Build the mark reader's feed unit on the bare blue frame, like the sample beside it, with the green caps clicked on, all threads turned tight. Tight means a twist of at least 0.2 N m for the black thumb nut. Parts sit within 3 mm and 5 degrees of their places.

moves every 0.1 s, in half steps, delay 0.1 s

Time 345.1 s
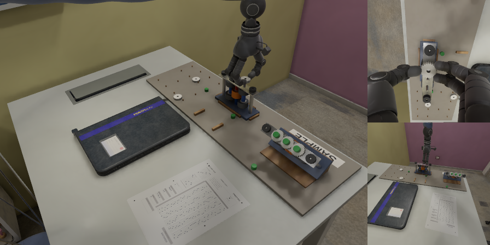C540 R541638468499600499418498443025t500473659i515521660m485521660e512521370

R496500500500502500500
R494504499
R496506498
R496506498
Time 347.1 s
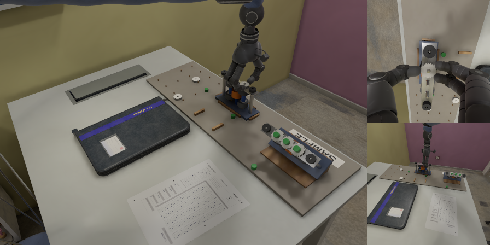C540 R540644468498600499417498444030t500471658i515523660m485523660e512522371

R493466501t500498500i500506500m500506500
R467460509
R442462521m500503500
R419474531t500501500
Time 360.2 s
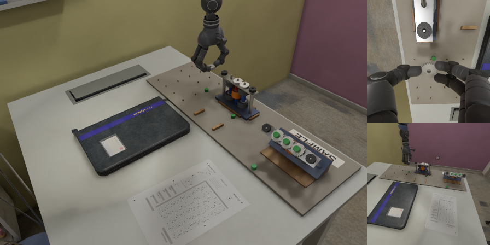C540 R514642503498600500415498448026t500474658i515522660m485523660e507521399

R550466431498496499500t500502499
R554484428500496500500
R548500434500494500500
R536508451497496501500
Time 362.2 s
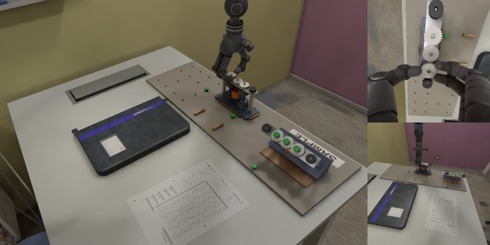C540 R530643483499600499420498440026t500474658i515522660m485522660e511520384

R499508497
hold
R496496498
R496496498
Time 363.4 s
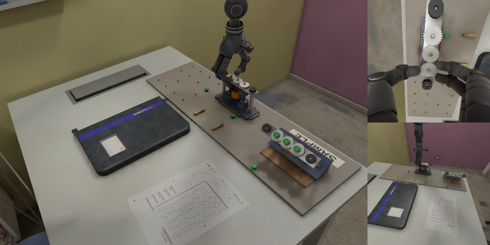C540 R530641483499600499420498440035t500469659i515526661m485527660e511519383

R495470464500546500500
R495478454500558500500
R495486454499560502500
R495494454499560502500
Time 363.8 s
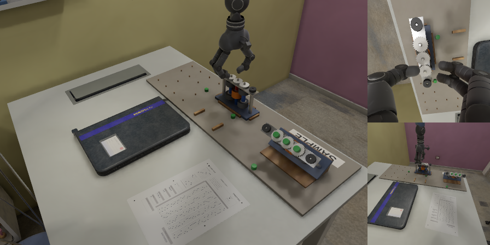C540 R530636475499600500404499472037t500469659i515529661m485529660e512519372

R494500457500562500500e502500463
R495506454500562500500e504500464
R495512454501562503500e502504463
R494528455501558503500
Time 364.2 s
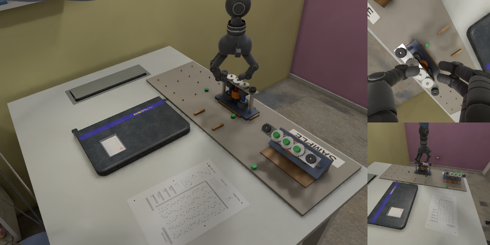C540 R529638465498600501402498519038t500469659i515529661m485529660e512519362

R497542459500556500500
R496556465500548500500
R496562471500538500500
R495550482500520500500
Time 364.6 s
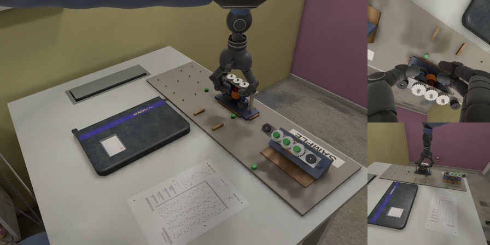C540 R529649457498600501417497556038t500469659i515529661m485529660e512522358

R496534494
R499534497
R499538497
R498524499
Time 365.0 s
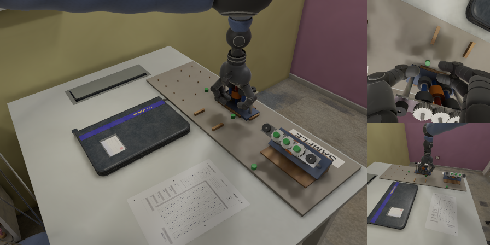C540 R529658456498600501420497560038t500469659i515529661m485529660e512524360

hold
R496496498
hold
Rt500507500i500495500m500495500
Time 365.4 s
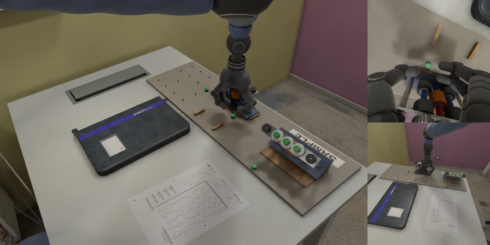C540 R529661456498600502420497560038t500469659i515529661m485529660e512525360

R496502498t500508500
R496510498i500494500m500495500
R498516499t500503500i500495500m500495500
R498520499
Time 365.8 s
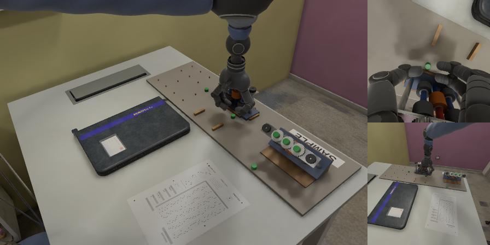C540 R528663456498600501420497560025t500477659i515524660m485524660e512526361

R498522499t500498499i500498499m500498499e499504513
R499522497t500503498i500495498m500496498e499504513
R498520499t500499499i500498499m500499499e499510517
R496518498500502500500t500502499i500497499m500497499e498510510
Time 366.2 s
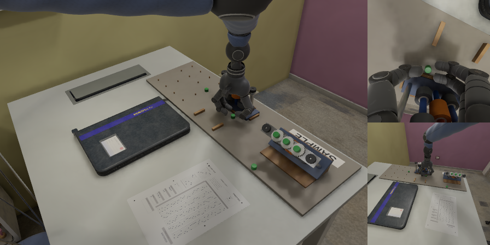C540 R529668456498600502420497560020t500477657i515520659m485520659e512527363

R496512498t500500501i500502501m500501501e498508508
R496508498e498506508
R497504501i500502501e498504508
R498504499
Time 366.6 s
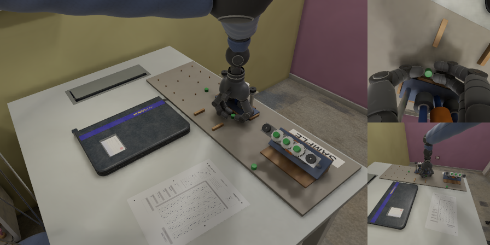C540 R528672456498600502420497560020t500478658i515521660m485520660e512528364

hold
hold
hold
Rt500499501
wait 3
R499500497
R499502497
hold
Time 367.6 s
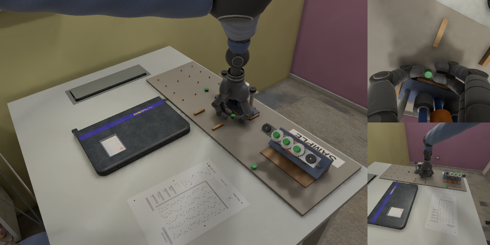C540 R529673456498600502420497560020t500478658i515521660m485521660e512528365

Rt500498502
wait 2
Rt500504501i500495500m500495500
hold
R496500498
Rt500503500i500495500m500495500
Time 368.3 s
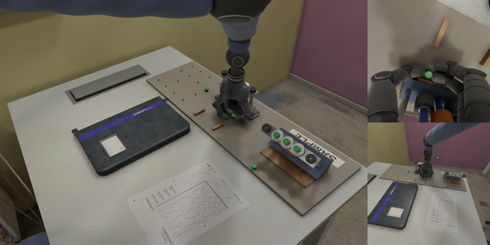C540 R529672456498600501420498561014t500481658i515517660m485517660e512528364

Rt500503500i500495500m500495500
Rt500498500i500495500m500501500
Ri500495500m500501500
Ri500495500
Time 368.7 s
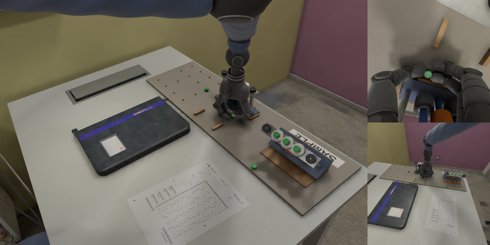C540 R529673456498600501420497560011t500480658i515512660m485516660e512528365

Ri500495500
Rt500502500i500500499m500499499
Rt500504499i500500499m500498499
hold
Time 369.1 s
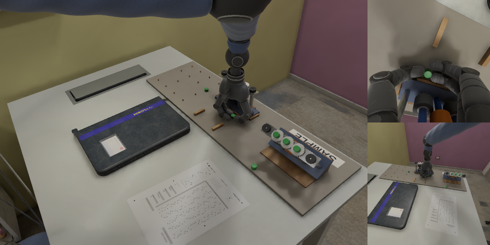C540 R529673456498600501420497560010t500480658i515509659m485515659e512528365

R496488498t500503500
R496470498m500497500
R499448502502496501500i500499500
R500428504502490501500t500502500
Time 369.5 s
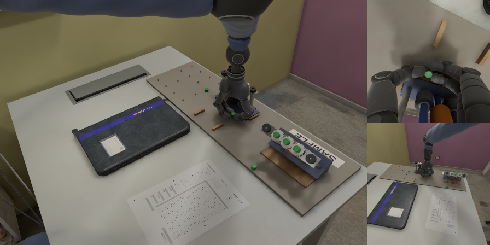C540 R529667456497600502420497559008t500482658i515509659m485515660e512526362

R505410504500484500500
R506398505498480499500
R507402510498474499500i500499500m500496498
R510418511498468499500
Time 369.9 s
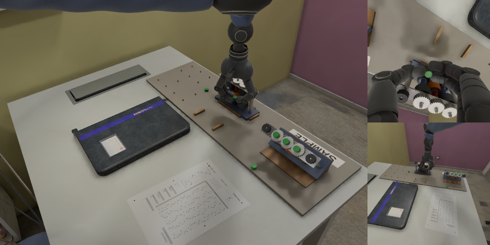C540 R530647457498600502411497546008t500482658i515508659m485515661e512521357

R512440512500464500500e502488514
R514466513500464500500e501490521
R514482513498464499500
R512490512498464499500
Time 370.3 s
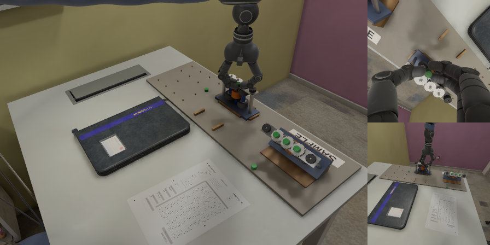C540 R534639460498600501402497520007t500482658i515508659m485515660e512519359

R512490512500464500500
R513488510500464500500
R512490512501462498500
R512492512499464497500
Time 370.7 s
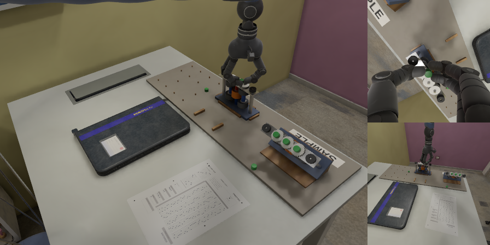C540 R537637463498600501400498491007t500482658i515508659m485515660e512519363

R511496510498464499500
R513498510500464500500
R510502511501470498500
R506506507501480498500
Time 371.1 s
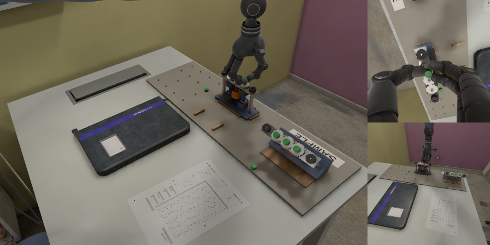C540 R540637466498600500406498466007t500482658i515508659m485515660e512519367

R502506501500488500500
hold
hold
hold
hold
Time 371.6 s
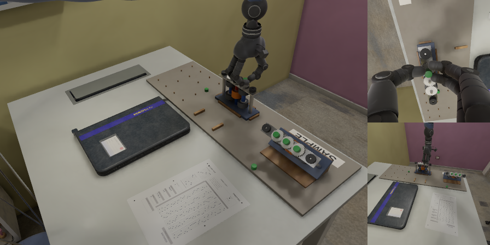C540 R541639466498600499408498461007t500482658i515508659m485515660e512519368

hold
R496496500
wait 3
R498498499
R499500502e499498513
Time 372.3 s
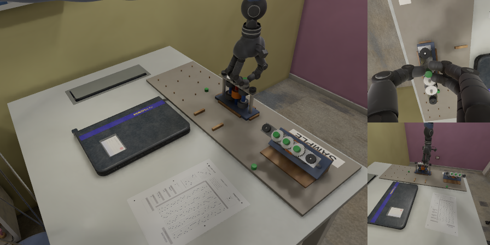C540 R541639466498600499408498461007t500482658i515508659m485515660e512520368

R499502502
R498504499
R497504496
R496504498
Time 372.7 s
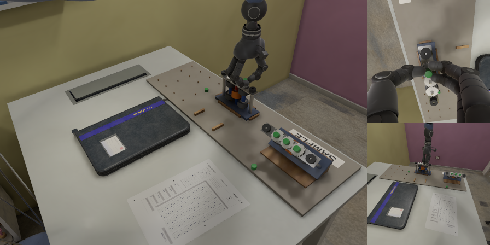C540 R541640467498600499408498461007t500482658i515508659m485515660e512519369

R496502498
R498502499
hold
hold
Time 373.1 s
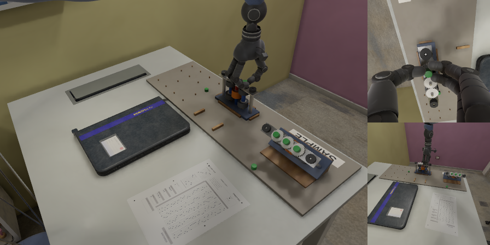C540 R541642467498600499408498461007t500482658i515508659m485515660e512520369

hold
Rm500498499
Rt500500499m500499500
R496496498t500498500i500502500m500502500
Rt500497500i500503500m500503500
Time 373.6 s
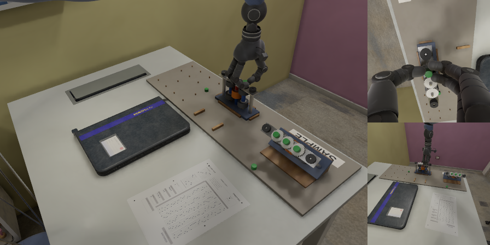C540 R541642467498600499408498461008t500481658i515508659m485516661e512520369

Rt500496500i500505500m500504500
hold
Rt500499500i500508501m500501500
Rt500501500i500507501
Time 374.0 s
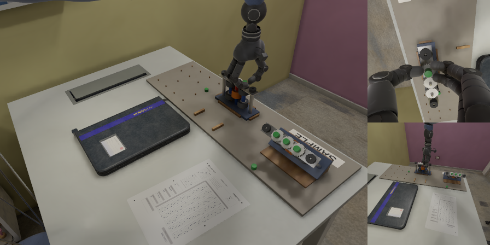C540 R541642467498600499408498461016t500478658i515513659m485520661e512520369

hold
hold
R497490501500488500500t500501500m500500499
R498478510499466502500
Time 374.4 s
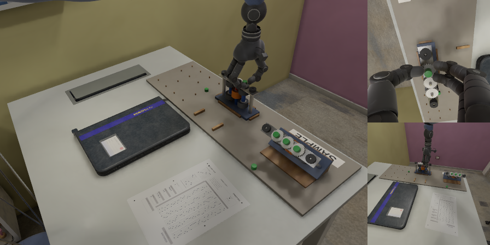C540 R541641467498600499410498457017t500479658i515518660m485519661e512519369

R495472511499464502500
R488476501500482500500
R482484487
R475492482
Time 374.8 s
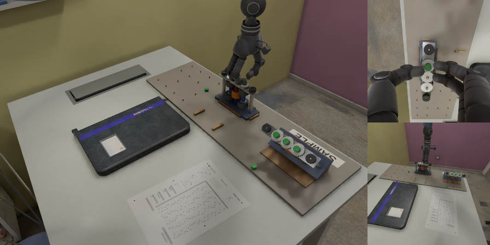C540 R539637467497600499418497443017t500479658i515518660m485519660e512518369

R478500485
R488508492
R495512497
R498512499
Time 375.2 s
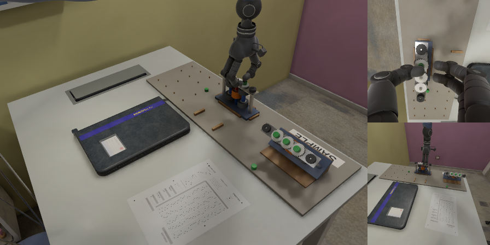C540 R536639466498600499418497443017t500480658i515519660m485519660e512519367

R498512499
R496516498t500499502
R495520496t500498504
R495526496t500497505
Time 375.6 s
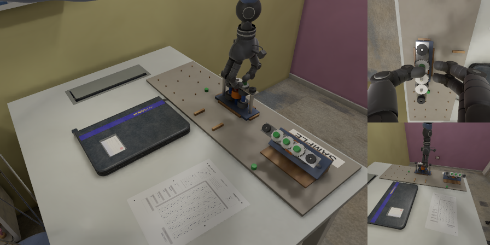C540 R537640466498600500417498444015t500482654i515519660m485519660e512519367

R495526496t500496506
Rt500495508
R492516494
R492504494t500493510
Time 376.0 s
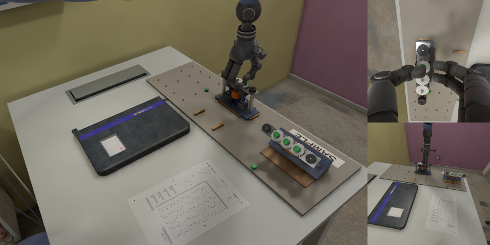C540 R537640466499600500417499444014t500483653i515519660m485519660e512519367

R492492494t500493510
R494482495t500492510
R503482504t500493508e500492518
R518486513
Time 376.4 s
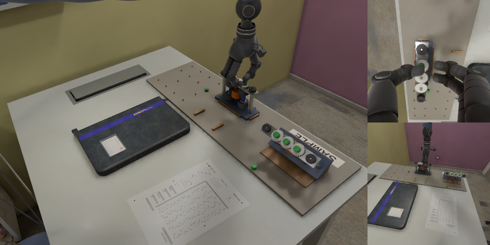C540 R537638466498600499418498443019t500477663i515519660m485519660e512518367

R521496516t500497502
R513506510t500501498
R503512504t500504494
R499516497t500504494
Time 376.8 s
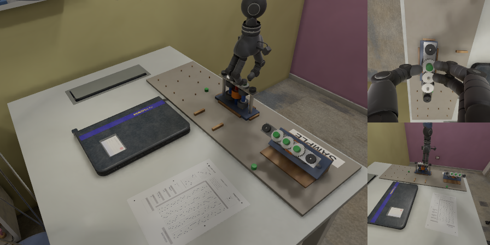C540 R541639469497600499418497443020t500476663i515519660m485519660e512519372

R497514496t500503496
hold
hold
hold
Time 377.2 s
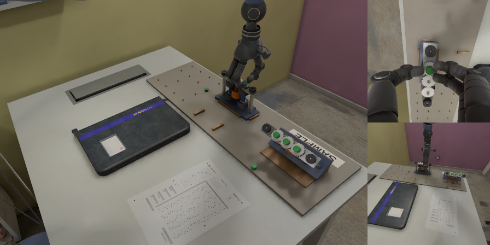C540 R541642468497600499418497443017t500479659i515519660m485519660e512519372

Rt500505500i500495500m500495500
hold
Ri500495500
Rt500504500i500495500m500495500
Rt500499499i500495500m500495500
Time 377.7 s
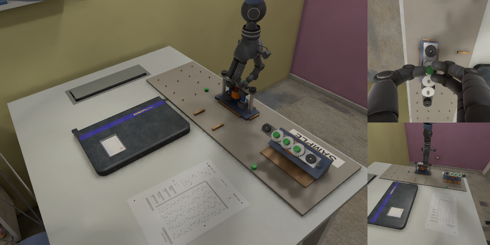C540 R541642469497600499418497443008t500484659i515513660m485514660e512519372

Ri500498500m500495500
Rt500501498i500499499m500500499
Rt500503499
R498496499
R498492499i500499499m500499499
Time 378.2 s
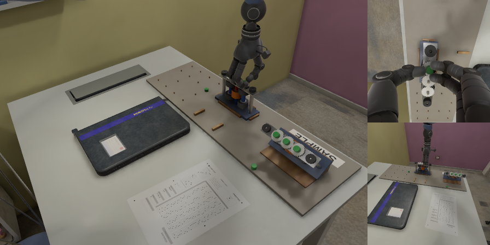C540 R541642468497600499418497443007t500483658i515512660m485513660e512519372

R498490499
R496488498i500498499
R496488498m500499500
Rm500499500
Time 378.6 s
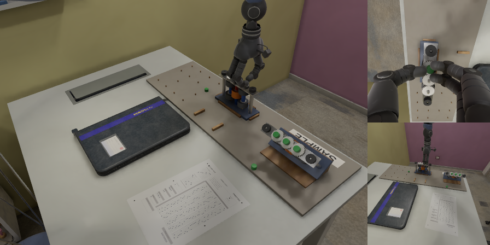C540 R541640469497600499418497443005t500485658i515511659m485512659e512519372

Rt500501500
Rt500503501i500498501m500498501
Rt500504501i500496501m500496501
R496490498t500491501i500511501m500510501
R496478498t500489500m500513500
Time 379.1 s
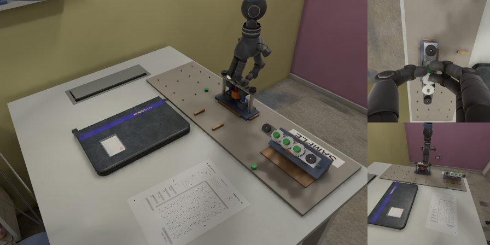C540 R541640469497600499418497443001t500486659i515509660m485510660e512519372

R484468510500506500500t500489499i500514499
R465462532500516500500t500496500i500506500m500505500
R449470553500524500500t500500499i500501500m500500499
R438488562500530500500t500502500m500498500
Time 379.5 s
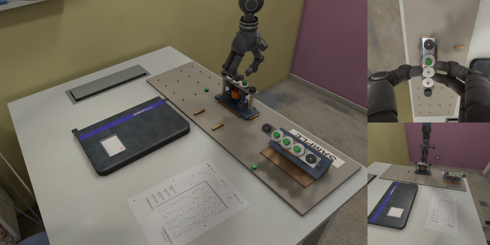C540 R536633473497600499413497450024t500476659i515522660m485523660e512518375

R434502566500532500500e494504564
R436508565500530500500
R436512565500530500500
R436520561500530500500
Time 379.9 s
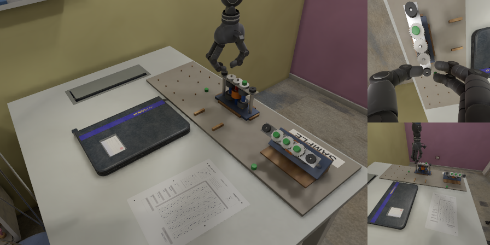C540 R523635488497600500404497472021t500478659i515521660m485521660e510519387

R441532556502528501500
R450550550502524501500
R459562540500520500500
R464562534502516501500e485530550
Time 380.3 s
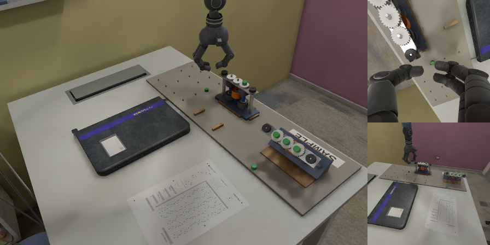C540 R511644501497600500400497493021t500478659i515521660m485521660e507525400

R474558523502512501500
R488554507
R496550498
R500546496
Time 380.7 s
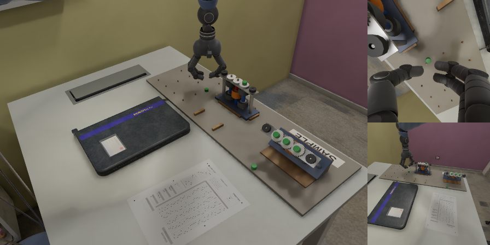C540 R507658505496600500400496500021t500478659i515521660m485521660e505530405

R498534499
R498514499
hold
hold
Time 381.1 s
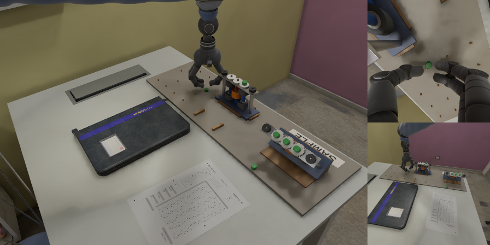C540 R507665505496600500400496500021t500478659i515521660m485521660e504533406

hold
R498508499
R498520499
R496524498
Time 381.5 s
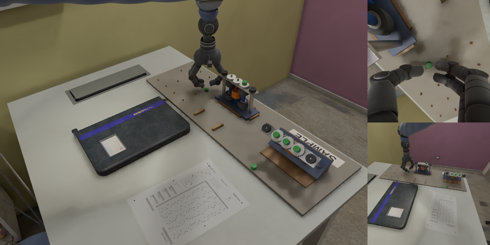C540 R507666505496600500400496500021t500478659i515521660m485521660e504534407

R496522498
R496516498
R498508499
R498504499
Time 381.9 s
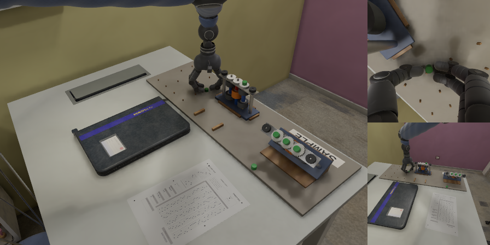C540 R507671505496600500400496500021t500478659i515521660m485521660e503536408

R499502497
R499500497
hold
Rt500499500
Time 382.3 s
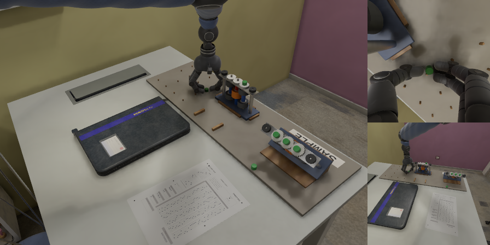C540 R507672505496600500400496500020t500478658i515521660m485521660e503537408

hold
Rt500503500i500496500m500496500
Rt500504501i500495500m500495500
Ri500495500m500495500
Rt500504501i500495500m500495500
Ri500495500m500495500
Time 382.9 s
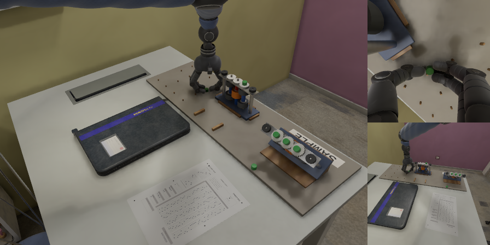C540 R507672505496600500400496500013t500481659i515516660m485516660e503537408

Rt500503500i500495500m500495500
Rt500504500i500495500m500495500
Rt500500499i500499500m500499500
Rt500501499i500499499m500499499
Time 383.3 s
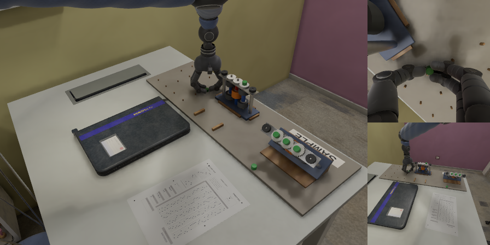C540 R507672505496600500400496500007t500482659i515512661m485512661e503537408

Rt500502498
R496494498t500503499i500498499m500498499
R496478498
R498458499
R503436495500496500500e506470492
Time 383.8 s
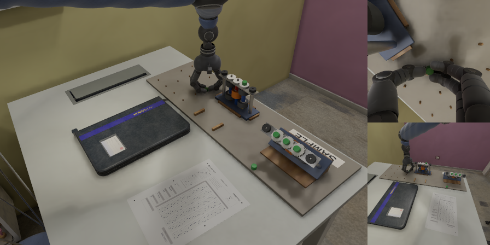C540 R507670505496600500400496500006t500483658i515512660m485512660e504535406

R508420488500492500500
R513410482500490500500
R517410477500490500500
R523410473500484500500
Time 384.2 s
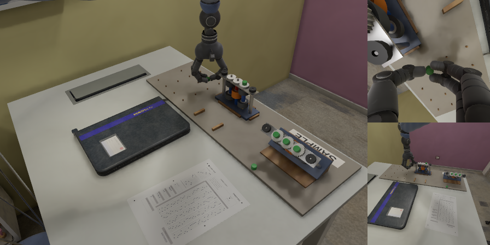C540 R510652502497600501400497494006t500483658i515512660m485512660e507526399

R532418464497478501500
R541442455497474501500
R549464448498470499500
R553480443498468499500e508486468
